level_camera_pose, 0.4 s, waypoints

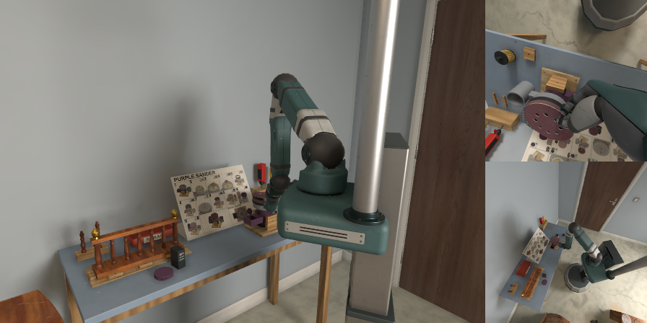R 117 503 1353, -16 13 98, -10 98 -15, 0, tips 15 38 124, 21 50 125, 4 50 125. Base. Camera 684, 0 23 97, 100 0 0
R529626588484513598490598485000t500500500i500500500m500500500 B500500500

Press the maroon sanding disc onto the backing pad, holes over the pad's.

Rt500509497i499494497m501496498
